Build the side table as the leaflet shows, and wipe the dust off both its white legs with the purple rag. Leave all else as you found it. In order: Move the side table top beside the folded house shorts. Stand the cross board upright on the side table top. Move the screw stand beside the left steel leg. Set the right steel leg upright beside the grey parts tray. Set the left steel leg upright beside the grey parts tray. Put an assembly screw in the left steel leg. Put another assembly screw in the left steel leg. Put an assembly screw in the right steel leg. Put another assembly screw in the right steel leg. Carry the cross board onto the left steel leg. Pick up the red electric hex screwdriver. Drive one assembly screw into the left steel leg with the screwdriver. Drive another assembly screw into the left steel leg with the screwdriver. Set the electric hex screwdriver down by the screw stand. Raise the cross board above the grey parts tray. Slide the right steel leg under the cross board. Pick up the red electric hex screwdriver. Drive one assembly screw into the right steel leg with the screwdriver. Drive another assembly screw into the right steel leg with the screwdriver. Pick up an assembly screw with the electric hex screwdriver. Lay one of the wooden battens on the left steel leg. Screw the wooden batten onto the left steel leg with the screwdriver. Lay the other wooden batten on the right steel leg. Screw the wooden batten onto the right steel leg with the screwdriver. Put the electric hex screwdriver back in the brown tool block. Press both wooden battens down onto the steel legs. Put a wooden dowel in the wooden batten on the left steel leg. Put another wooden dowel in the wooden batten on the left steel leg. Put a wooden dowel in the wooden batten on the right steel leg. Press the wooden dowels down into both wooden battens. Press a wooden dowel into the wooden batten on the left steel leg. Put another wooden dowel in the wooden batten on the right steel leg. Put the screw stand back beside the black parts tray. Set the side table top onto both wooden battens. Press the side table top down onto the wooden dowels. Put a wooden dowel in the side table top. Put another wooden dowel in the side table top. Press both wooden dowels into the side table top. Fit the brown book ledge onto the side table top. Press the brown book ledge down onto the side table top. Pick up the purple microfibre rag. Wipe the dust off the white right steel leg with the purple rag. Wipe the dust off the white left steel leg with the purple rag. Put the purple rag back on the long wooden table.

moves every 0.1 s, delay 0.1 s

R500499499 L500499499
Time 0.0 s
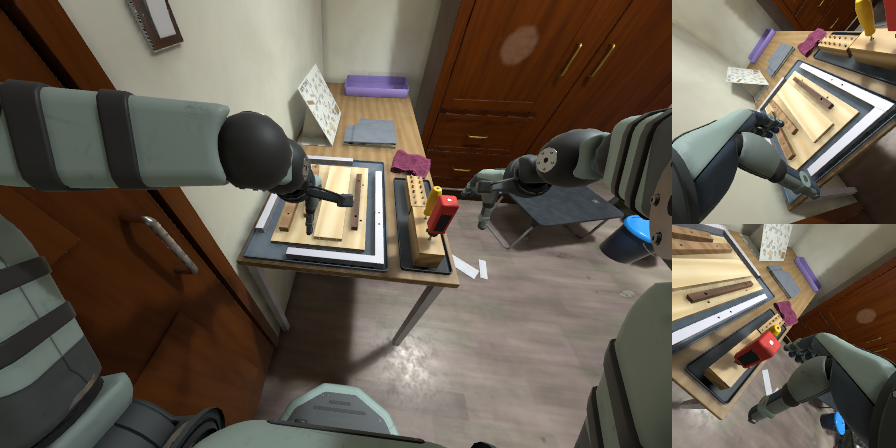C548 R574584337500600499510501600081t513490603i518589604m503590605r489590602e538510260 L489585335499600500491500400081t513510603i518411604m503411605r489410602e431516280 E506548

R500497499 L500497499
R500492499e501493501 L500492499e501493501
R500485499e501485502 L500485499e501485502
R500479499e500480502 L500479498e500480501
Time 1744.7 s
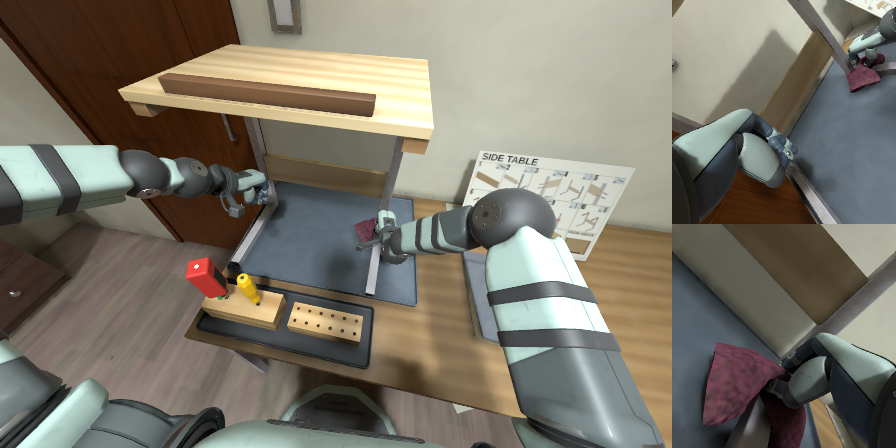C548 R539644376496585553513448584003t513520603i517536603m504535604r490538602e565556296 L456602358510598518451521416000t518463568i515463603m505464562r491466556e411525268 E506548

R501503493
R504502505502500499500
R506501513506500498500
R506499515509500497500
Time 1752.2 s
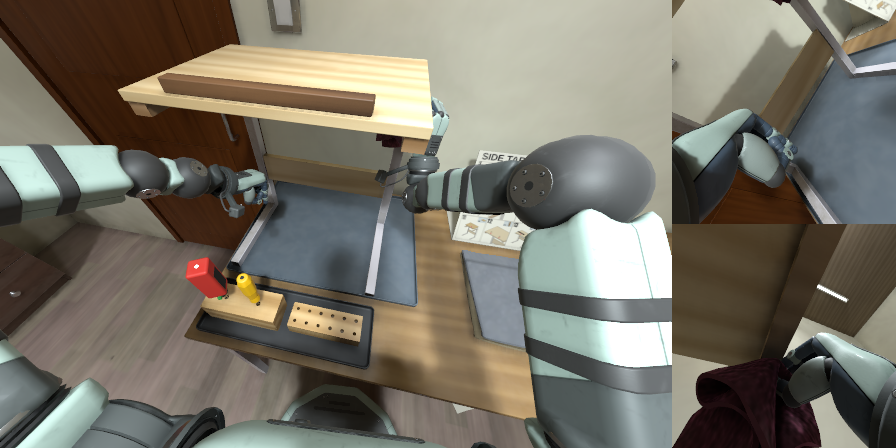C548 R543547377480464591530409471002t514524602i518539604m503538606r490538602e560534286 L456601358510598518451521416000t518463568i515463603m505464562r491466556e411525268 E506548

R489501501
hold
R502500498
R510500496
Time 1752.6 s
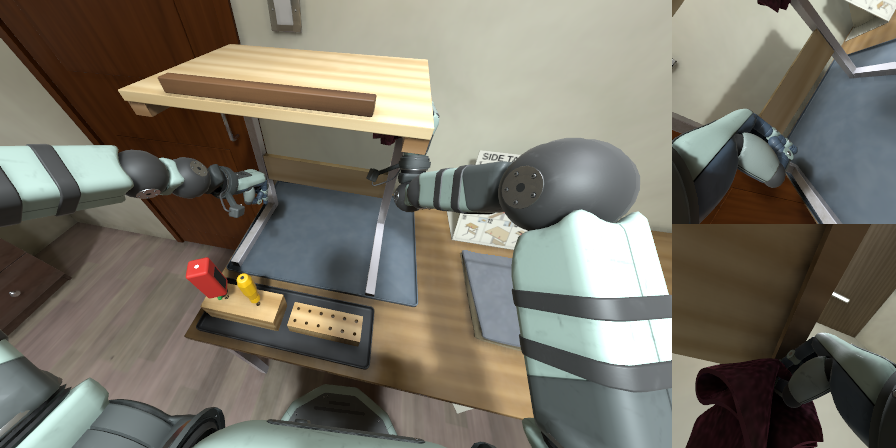C548 R540547378480465591530409471002t514524602i518539604m503538606r490538602e559535287 L456602358510598518451521416000t518463568i515463603m505464562r491466556e411525268 E506548

R515500495
R514501495
R509501496
R501500498
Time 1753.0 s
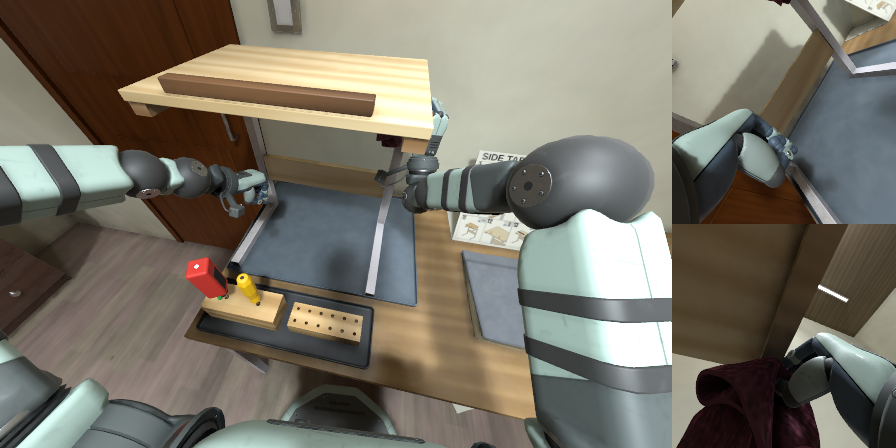C548 R544547377480464591530409471002t514524602i518539604m503538606r490538602e560534286 L456601358510598518451521416000t518463568i515463603m505464562r491466556e411525268 E506548

R494500500
R489501501
R489501501
hold
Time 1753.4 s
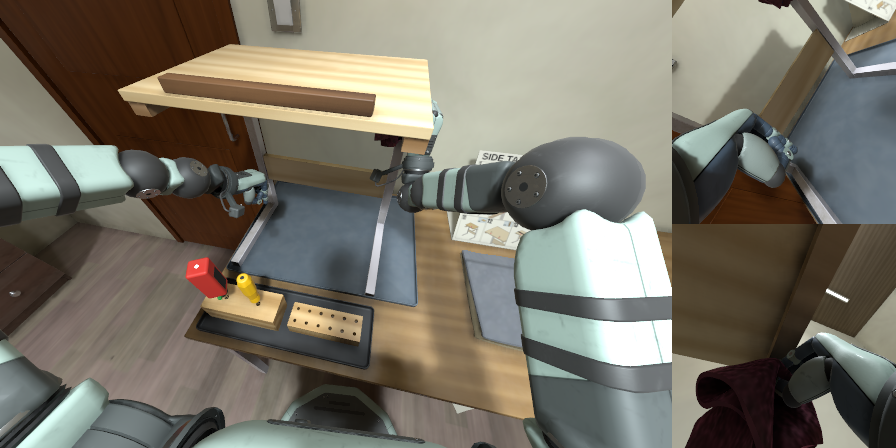C548 R540547378480464591530409471002t514524602i518539604m503538606r490538602e559535287 L456602358510598518451521416000t518463568i515463603m505464562r491466556e411525268 E506548

R502500498
R510500496
R514500495
R513500495
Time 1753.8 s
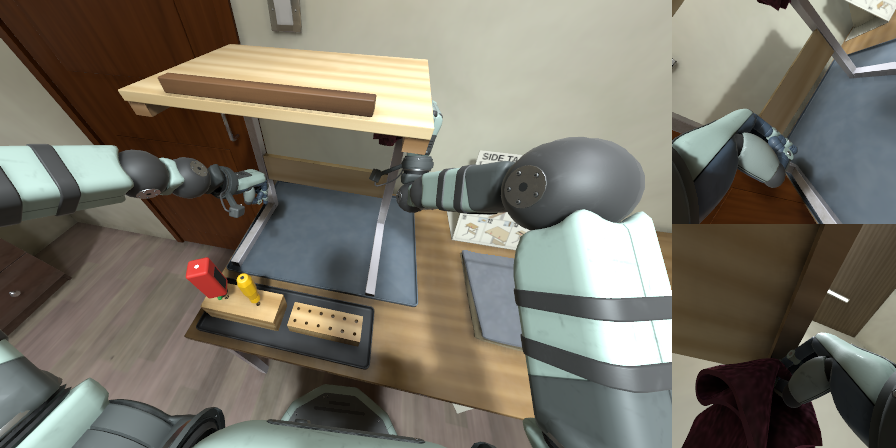C548 R542547377480464591530409471002t514524602i518539604m503538606r490538602e560534286 L456602358510598518451521416000t518463568i515463603m505464562r491466556e411525268 E506548

R510501496
R503502498500501500500
R496505500498501499500
R494513500495501498500
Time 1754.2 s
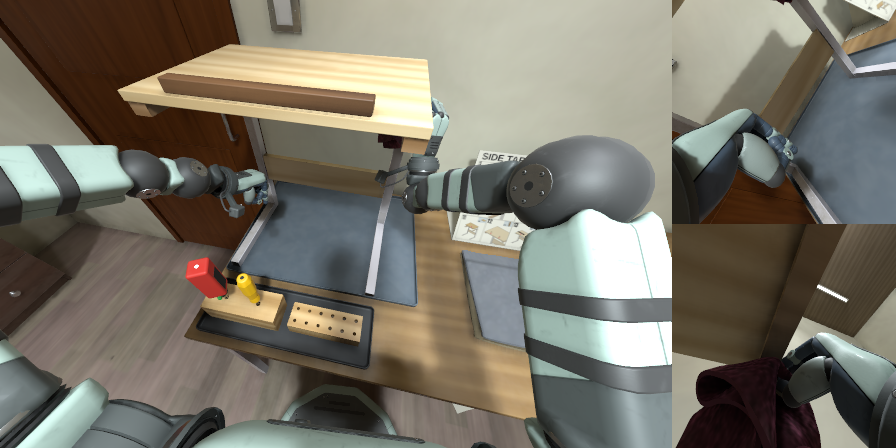C548 R543548377481466592529408472002t514524602i518539604m503538606r490538602e560534286 L456602358510598518451521416000t518463568i515463603m505464562r491466556e411525268 E506548

R495521500491502496500
R498528500488502494500
R500532500487502494500
R500534500486503494500
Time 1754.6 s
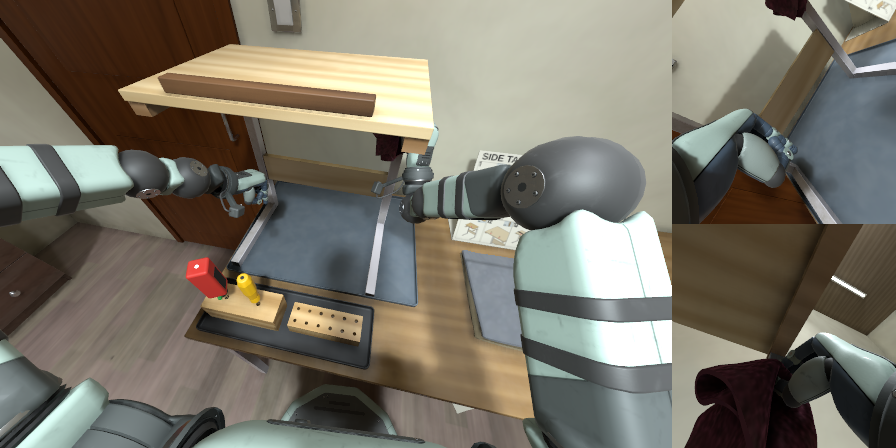C548 R542560378482483597521403487002t514523602i518539604m503538605r490538602e559535287 L456601358510598518451521416000t518463568i515463603m505464562r491466556e411525268 E506548

R500534500486503494500
R500534500486503494500
R501533501486503495500
R501533501485504495500
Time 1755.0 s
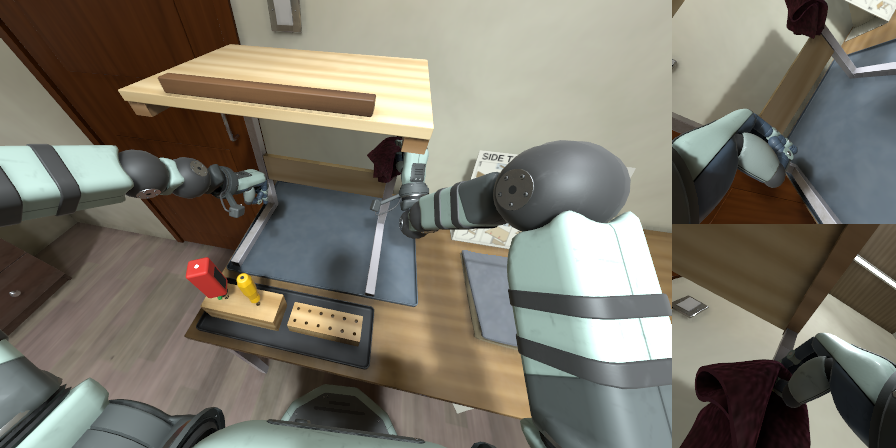C548 R541575379486505599513401507002t514523602i518538604m503537605r490538602e558536288 L456602358510598518451521416000t518463568i515463603m505464562r491466556e411525268 E506548

R501533501485504495500
R501532501486503496500
R500528501488503496500
R500519500492502497500
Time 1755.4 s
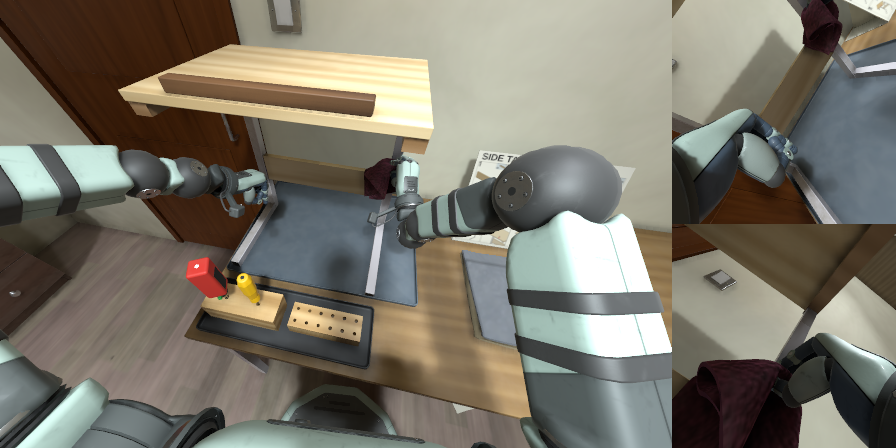C548 R541589380492526596507404526002t514522602i518538604m503537605r490538602e560538289 L456602358510598518451521416000t518463568i515463603m505464562r491466556e411525269 E506548

R502511500495501499500
R502505499
hold
hold
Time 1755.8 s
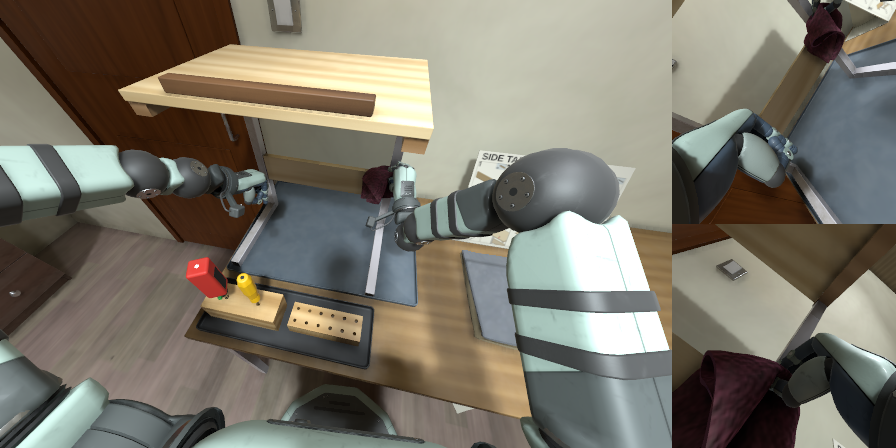C548 R541592380493530595506405531002t514522603i518538604m503537605r490538602e560539289 L456602358510598518451521416000t518463568i515463603m505464562r491466556e411525269 E506548

hold
hold
hold
hold
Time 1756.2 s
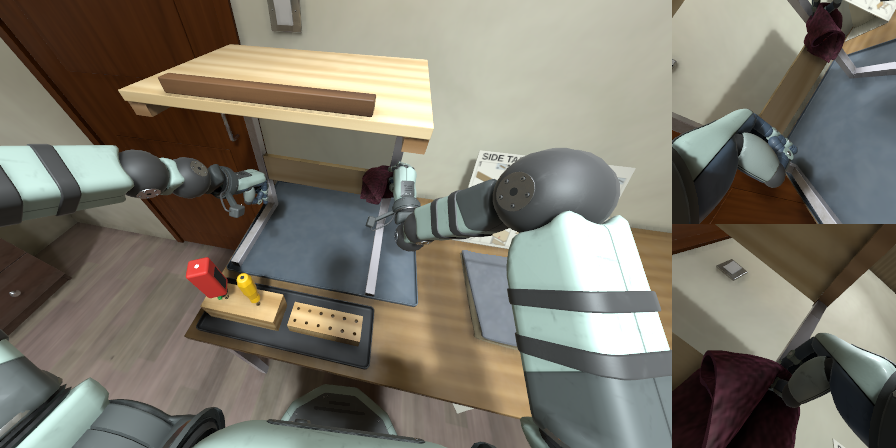C548 R541592380493530595506405531002t514522603i518538604m503537605r490538602e560539289 L456602358510598518451521416000t518463568i515463603m505464562r491466556e411525269 E506548

R502498499501500500500
R502495499503499501500
R503487498508498504500
R503479497512497506500
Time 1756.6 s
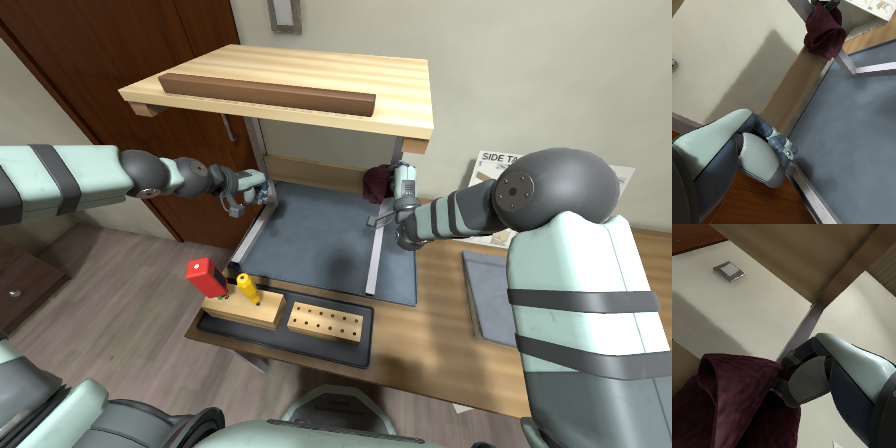C548 R541590380492527596508404527002t514522603i518538604m503537605r490538602e560538289 L456602358510598518451521416000t518463568i515463603m505464562r491466556e411525268 E506548

R503474496515497508500
R503472496516496508500
R504472496516496509500
R503471496517496509500
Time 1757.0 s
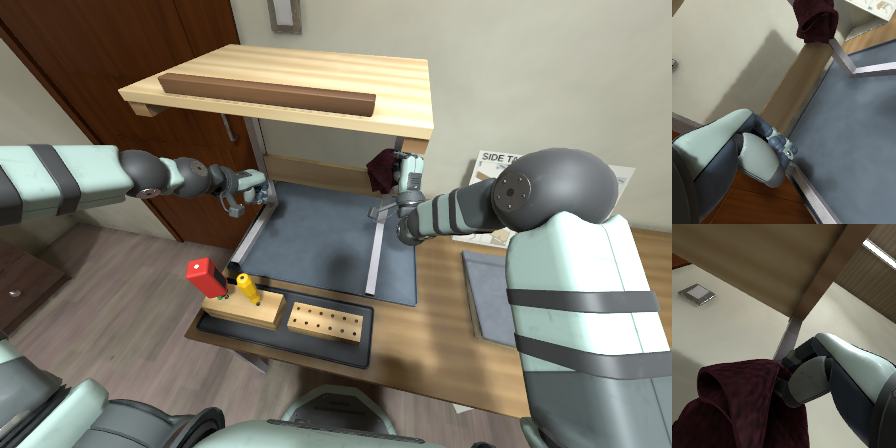C548 R541578379485504599518402507002t514523602i518538604m503537605r490538602e560538289 L456602358510598518451521416000t518463568i515463603m505464562r491466556e411525268 E506548

R504471497516497509500
R504471497516498510500
R505471497516498511500
R505471497515498511500
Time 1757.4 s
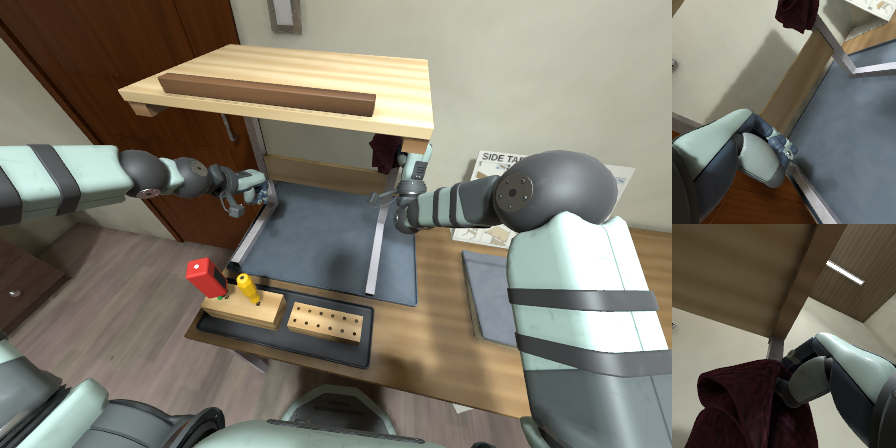C548 R542562378483475595535408482002t514523602i518538604m503537605r490538602e562540290 L456602358510598518451521416000t518463568i515463603m505464562r491466556e411525268 E506548

R505473497514499510500
R505476497512499509500
R504481498510499508500
R504484499508500506500
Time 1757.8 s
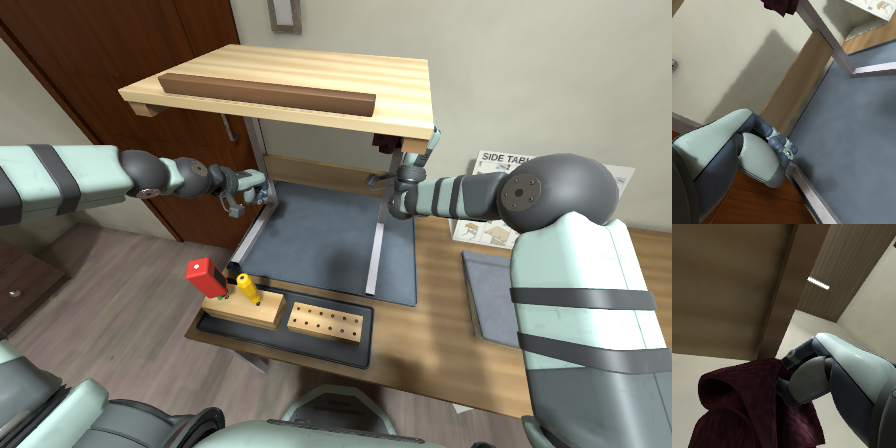C548 R544551377486456589548418467002t513524602i518539604m503538605r489538602e563541290 L456602358510598518451521416000t518463568i515463603m505464562r491466556e411525268 E506548

R504488499506500505500
R504490499505500505500
R503494499
R502497499502500501500
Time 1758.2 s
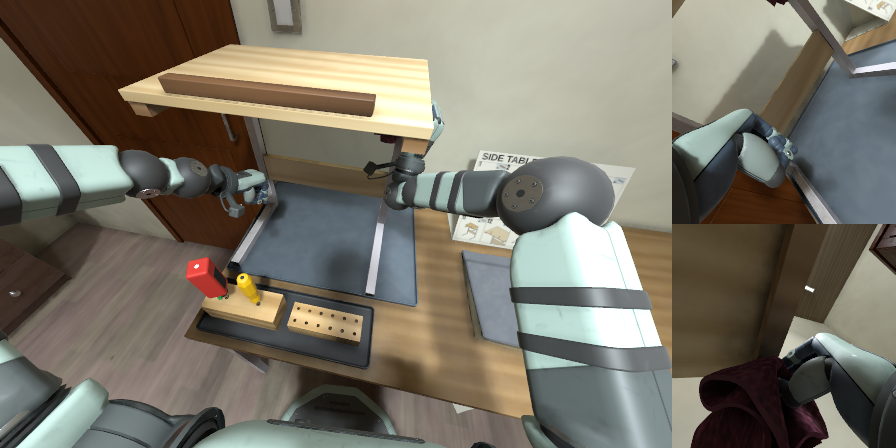C548 R544546378489449585553424462002t513524602i518539604m503538606r489539602e564542291 L456601358510598518451521416000t518463568i515463603m505464562r491466556e411525268 E506548

hold
hold
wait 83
R501502499
R501504499
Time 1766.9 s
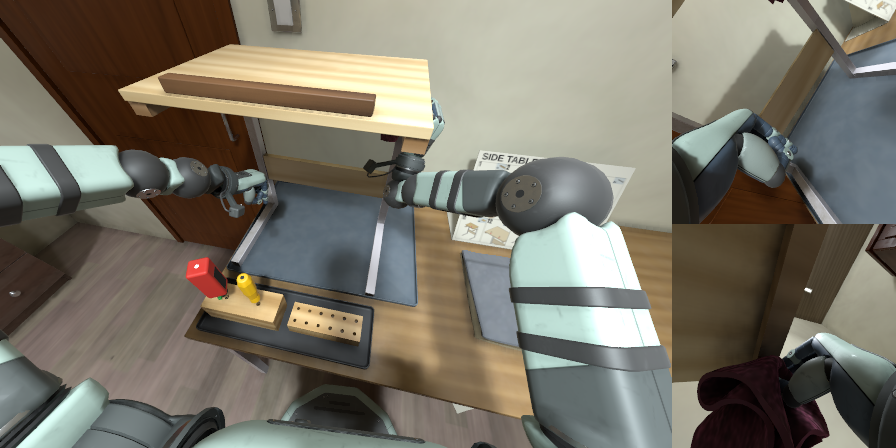C548 R544546378489448585553425461002t513524602i518539604m503538606r489539602e564542291 L456601358510598518451521416000t518463568i515463603m505464562r491466556e411525268 E506548

R501509499
R501513499
R501513499
R501509499
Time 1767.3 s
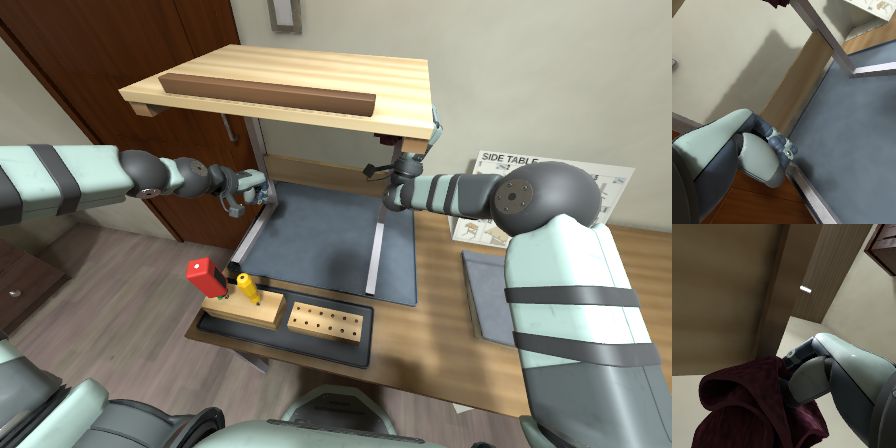C548 R544550378489448585553425461002t513524602i518539604m503538606r489539602e563545292 L456602358510598518451521416000t518463568i515463603m505464562r491466556e411525269 E506548

R501500499
R501493499
R501489499
R501491499
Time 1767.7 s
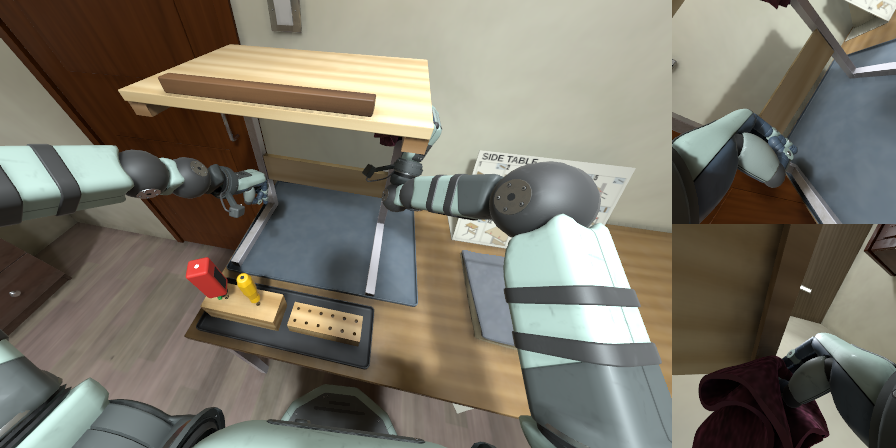C548 R544548378489448585553425461002t513524602i518539604m503538606r489539602e563543292 L456602358510598518451521416000t518463568i515463603m505464562r491466556e411525269 E506548

R502499499
R502507499
R501512499
R501513499
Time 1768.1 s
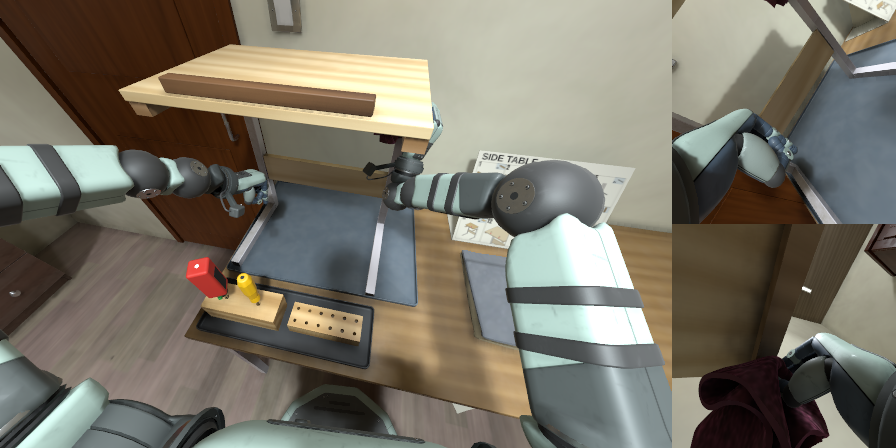C548 R544549378489448585553425461002t513524602i518539604m503538606r489539602e563544292 L456601358510598518451521416000t518463568i515463603m505464562r491466556e411525269 E506548

R501506499
R501497499
R501491499
R502489499
